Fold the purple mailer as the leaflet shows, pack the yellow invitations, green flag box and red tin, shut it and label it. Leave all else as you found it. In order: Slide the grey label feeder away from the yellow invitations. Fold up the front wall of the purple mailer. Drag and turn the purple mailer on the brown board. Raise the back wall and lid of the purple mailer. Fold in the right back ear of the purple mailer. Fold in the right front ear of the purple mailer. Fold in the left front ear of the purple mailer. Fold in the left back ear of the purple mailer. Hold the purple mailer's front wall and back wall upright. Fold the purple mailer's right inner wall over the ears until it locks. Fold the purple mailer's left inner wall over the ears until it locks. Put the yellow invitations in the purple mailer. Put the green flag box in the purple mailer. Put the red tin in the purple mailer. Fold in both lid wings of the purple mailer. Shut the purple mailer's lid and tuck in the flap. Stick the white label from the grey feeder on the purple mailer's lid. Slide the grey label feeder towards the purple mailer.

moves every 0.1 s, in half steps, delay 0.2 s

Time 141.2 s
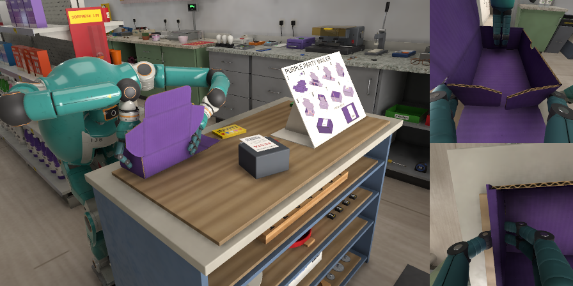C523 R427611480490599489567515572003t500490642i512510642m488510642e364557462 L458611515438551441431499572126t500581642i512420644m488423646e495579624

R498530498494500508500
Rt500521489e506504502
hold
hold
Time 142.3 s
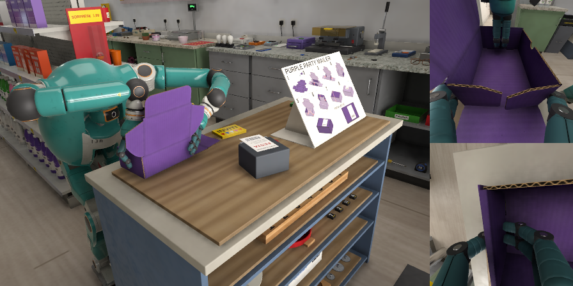C523 R428612480485597483566523571003t500488643i512509642m488509642e367555464 L458611515438551441431499572126t500581642i512420644m488423646e496580624

Rt500511495m500496499
Rt500510496i500497500m500497500
hold
R498518498i500497500
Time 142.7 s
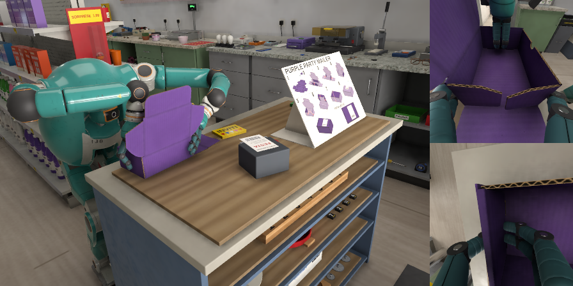C523 R428613480484597483566523571004t500489643i512510643m488510643e367556464 L458611515438551441431499572126t500581642i512420644m488423646e496580624

Rt500509496
Rt500508497i500498500m500497499
Rt500506498i500499500m500498500
Rt500505499i500500501m500499501
Rt500504499m500500501
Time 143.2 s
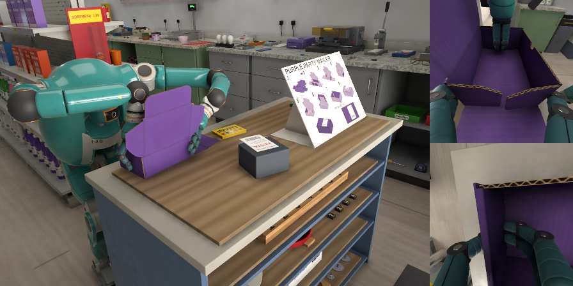C523 R428614480484597483566523571005t500488643i512511643m488511643e367556464 L458611515438551441431499572126t500581642i512420644m488423646e496580624

Ri500499500m500498500
Ri500497500
Rt500504499
Ri500498500
R498506498
Rt500504499
hold
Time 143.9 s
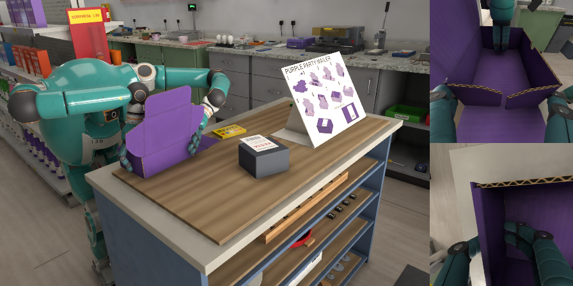C523 R428615480484597483566523571006t500488644i512512645m488512644e367557464 L458611515438551441431499572126t500581642i512420644m488423646e496580624

Rt500503500m500498500 Lt500498501i500503501
R498502500506502496500t500501500i500499500m500499500 Lt500499500i500501500
R498498500510500492500t500499500i500501500m500501500 Lt500501500i500499500m500499500
R496494502512500490500 Lt500501499i500498499m500498499
R498492504514500490500t500500499
R500490504514500488500
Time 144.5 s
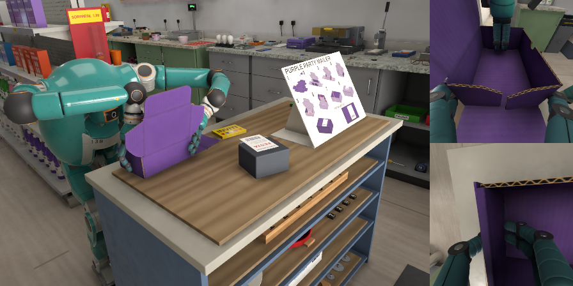C523 R427614480488598488567517572009t500487645i512513645m488513645e365557462 L458611515438551441431499573126t500582642i512419643m488422645e496580624

R500488504514500486500t500498499i500503500m500503500
R498486502518500484500t500498499 L498500500
R498486500520500482500m500502500 Lt500501499i500499499m500499499
R500486498522500482500 Lt500502499i500498499
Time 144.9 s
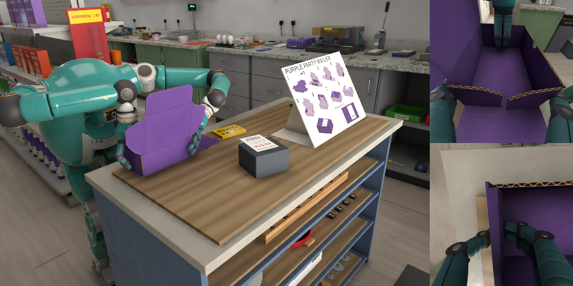C523 R427611481499600500568500573014t500483644i512514645m488514645e357558459 L458611515437551441431499573126t500583641i512418643m488421645e496580624

R498486498524500480500t500499499i500502500m500502500
R498484498526500478500 Lt500501500i500499500
R496484496526500478500t500499500i500501500m500501500
R496484494526502476500e444514488
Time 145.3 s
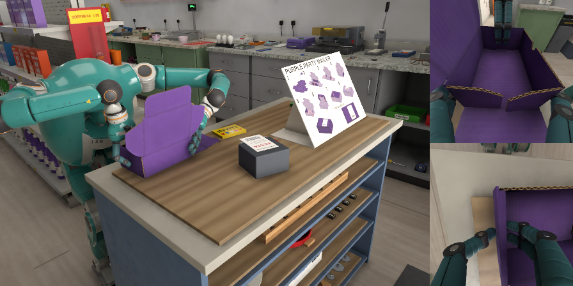C523 R427608482515597517566477571017t500482643i512516645m488516645e346561455 L458611515438551441431499573126t500585640i512416642m488420644e496580624

R496486494526502476500t500498501i500501501m500501501e442516490
R494486494526500476500t500497501i500503501m500503501e450516494
R494486494526498478500t500497502i500503502m500504502
R494488494528500476500t500501501i500500501m500500501
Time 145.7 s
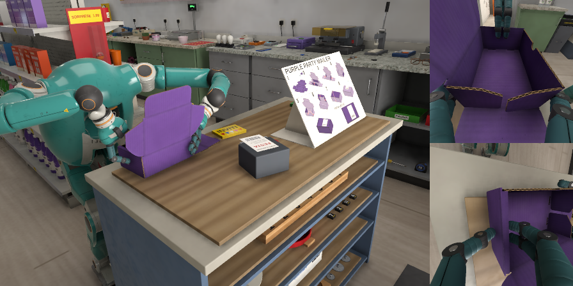C523 R427604481532588535560452564019t500481644i512518645m488517645e335565453 L458611515438551441431499573126t500585640i512416642m488420644e496579624

R494494494528500476500t500499501i500501501m500501501 Lt500499500
R494494492528500476500
R492496492528500476500t500502500i500497500m500497500
R492498494526500476500t500505499i500496499m500497499
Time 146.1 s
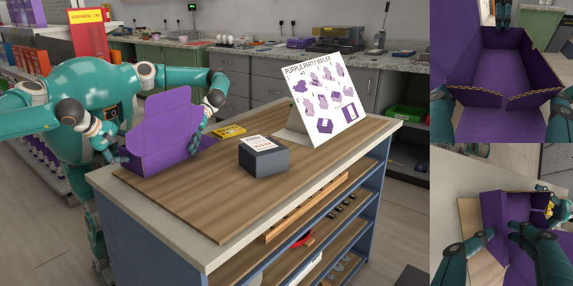C523 R426602480546572552549430552022t500480645i512519647m488519646e325571453 L458611515438551441431499572126t500584640i512416642m488420644e495579624

R494500494526500476500t500503500i500497500m500497500 Lt500498502i500504502
R494502492526500478500t500504499i500496499m500496499 Lt500499501i500506503m500502501
R494502494522500482500t500509496i500492497m500492497e478530504 Lt500495503i500509504m500505502
R498502496512500488500t500511496i500491497m500491497 Lt500495502i500509504m500507503
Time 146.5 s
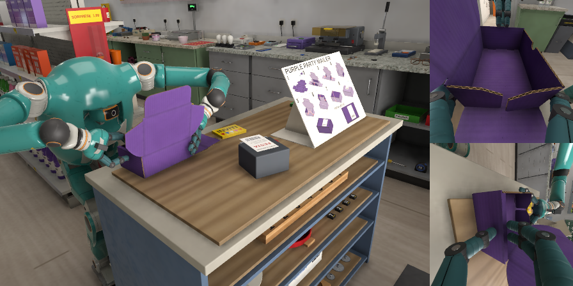C523 R425601478557551564535414537016t500483645i512516646m488517646e318580454 L458611515438551441431499573126t500583641i512418643m488420644e495579624

R500500498504500496500t500497501i500502501m500502501 Lt500496502i500506503
R500500500i500505502 L500500500t500498501i500504502
Rm500507503 Lm500501500
Ri500503501m500503501 Lt500499501i500503501m500499500
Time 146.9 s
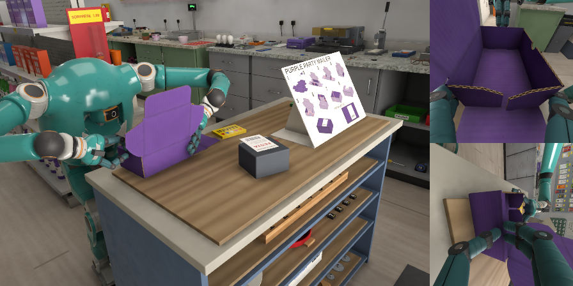C523 R424601478560545566531410532010t500486644i512514646m488514646e316582455 L458611515438551441431499572126t500582641i512421645m488426646e496580624

Rt500499501m500501500
Rm500499500 Lt500499501
R498498502 L498500502
hold
Lt500498500
hold
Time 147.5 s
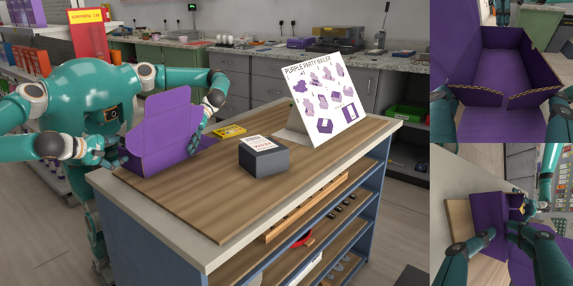C523 R424601478560545567531411533016t500483646i512517647m488516647e316581455 L458611515438551441431499573126t500584641i512422645m488425646e496580624

hold
R500504500
R500508500
R502508500
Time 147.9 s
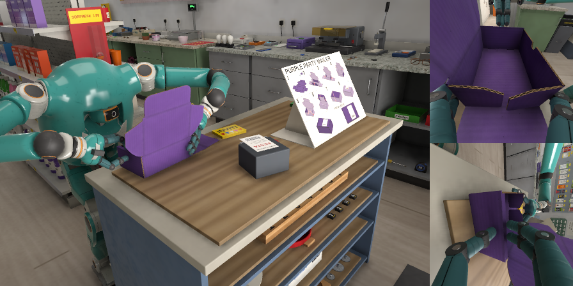C523 R424601478560545566531411532016t500483646i512517647m488516647e316582455 L458611515438551441431499572126t500583640i512422645m488425646e496580624

R502508500
R500512502i500499500m500499499
R500512502
R500512502m500497499
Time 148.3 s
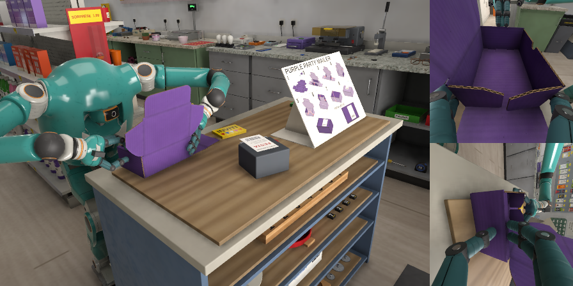C523 R424602478560544566530410532018t500483646i512518647m488518647e316582455 L458611515438551441431499572126t500583640i512422645m488425646e496580624

Ri500496499m500496499
Rm500495499
R502510502i500494499m500494499
Rm500493499
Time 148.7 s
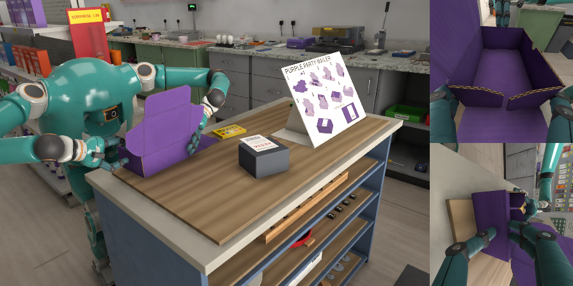C523 R424602478560544567530410532019t500483646i512519647m488519647e316583455 L458611515438551441431499572126t500583640i512422645m488425646e496580624

Ri500493498m500492498
hold
Ri500492498m500491498
R500512502
R500516502i500492498m500491498
R500522502i500492498m500491498
R500526502i500491498m500490498
R500528502m500489497
R502530504i500489497m500488497
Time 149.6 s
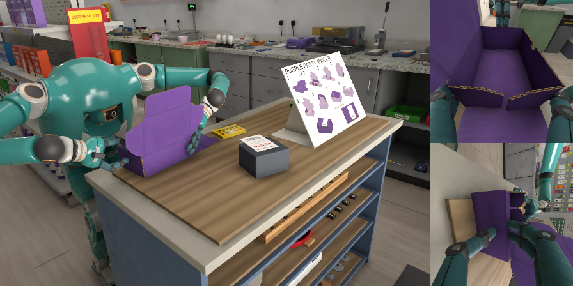C523 R424603478561543567529410532020t500483646i512520647m488520647e316583455 L458611515438551441431499572126t500583640i512422645m488425646e496580624

Ri500488497m500486497
R502528504i500486496m500485496
Rm500484496
Ri500485496m500483495
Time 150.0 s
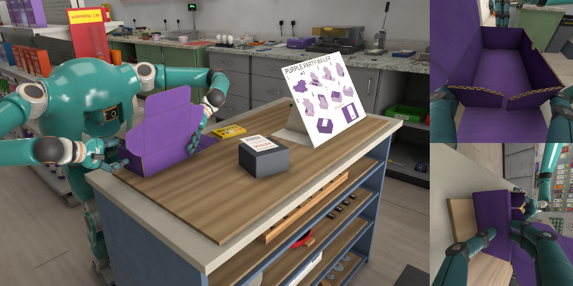C523 R424603478561542567528409531021t500483646i512520647m488521647e315584455 L458611515438551441431499572126t500583640i512422644m488425646e496580624

Ri500484495m500482495
Ri500483495m500481494
Ri500482495m500481494
Ri500482495m500480494 Lt500500501i500501501
R502522504i500482495m500480494 Lt500500501
R500518504i500481494m500479494 Lt500501500i500499500m500499500
R500514502 Lt500501498i500499499m500498499
R500510502m500481494 Lt500499500i500502500m500501500
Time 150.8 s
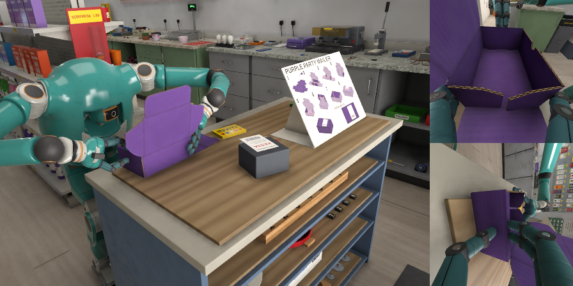C523 R424602478561542567529409531017t500483646i512517647m488517647e316584455 L458611515437551441431499572126t500584641i512420644m488425646e496580624

R500508502 Lt500500499i500501499m500499499
R498508500m500485494 Lt500505496i500495496m500494496
R498510498i500489496 Lt500506496i500490494m500488493
Ri500491497m500489495 Lt500504498i500493496m500490494
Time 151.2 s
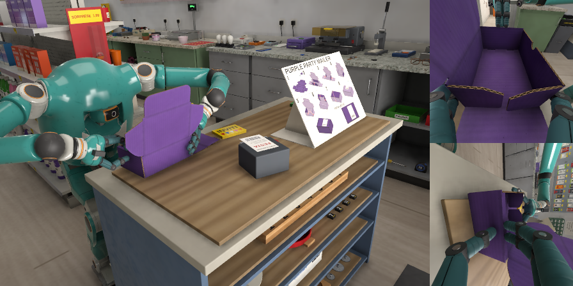C523 R424601479561543567529410532012t500483646i512511645m488512646e316583455 L458611515437551441431499573126t500584640i512421643m488424646e496580624

Ri500493497m500490496 Lt500501500
Ri500495498m500492496 Lt500501499i500497498m500495496
R498516500i500496498m500493497
R498520500i500497499m500494497
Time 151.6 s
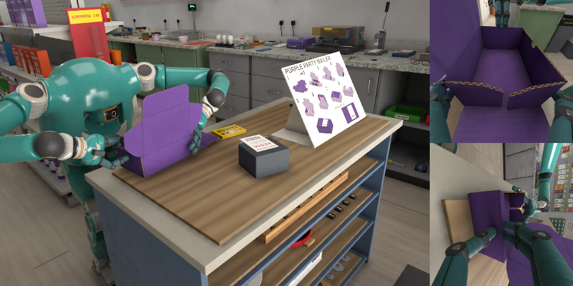C523 R424601478560544567530410532011t500483646i512510645m488511645e316583455 L458611515438551441431499573126t500589637i512413639m488414639e496580624

R498524500i500497499m500494497e498500500
R498526498i500496499m500493497
R498528500i500495498m500492497
R500530502
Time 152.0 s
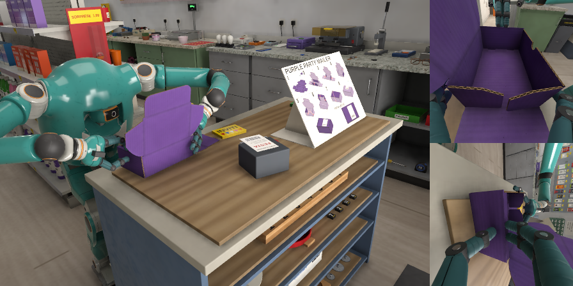C523 R424602478561543567529410532015t500483646i512515646m488516646e316583455 L458611515438551441431499573126t500590636i512411637m488411637e496580624

R500530502i500492498m500489497
Rm500487497
R502528504i500489498
Rm500485496
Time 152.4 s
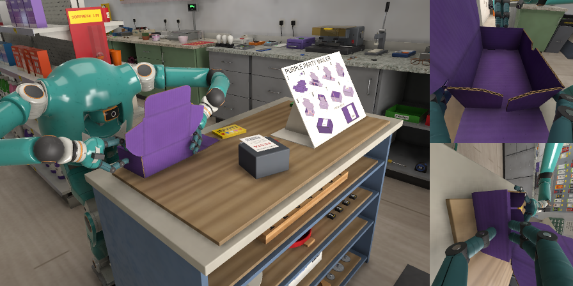C523 R424603478561543567529410532020t500483646i512520647m488520647e315583455 L457611515438551441431499573126t500590636i512411637m488411637e496580624

Ri500487497m500484496
Rm500483496
Ri500486497m500482495
Ri500485497m500481495
Ri500485496
R502528504i500484496m500481494
Rm500481494 L504502498
Ri500484496m500480494 L504502496
hold
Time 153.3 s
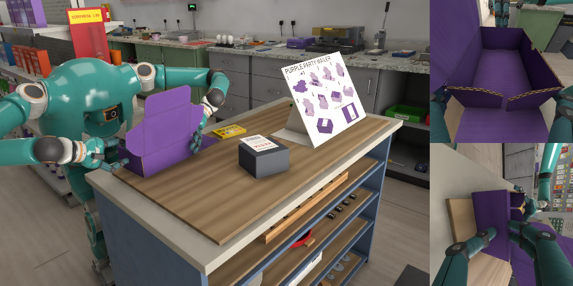C523 R424603478561542567528409532019t500483646i512519647m488519647e315583455 L457611515438551441431499573126t500590636i512411637m488411637e496580624

Ri500483495m500480493
Rm500479493
hold
R500524504496500508500t500498500i500485495m500481493
R498512504494500510500
R498502504492500512500t500499500i500486495
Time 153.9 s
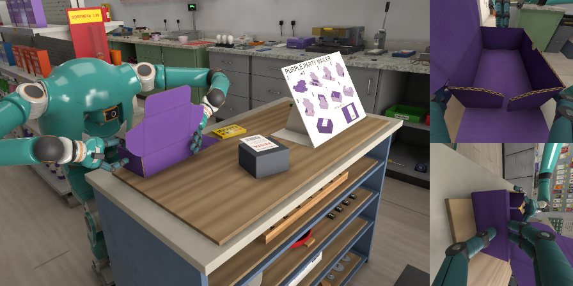C523 R424602478561542567528409532018t500483646i512518647m488518647e315583455 L458611515438551441431499573126t500590636i512411637m488411637e496580624

R496494504490500512500
R494494504488500514500t500498500i500493497m500489495
R494496508482498518500i500497498m500494496 L500500500
R496498512476498522500i500502500m500498498
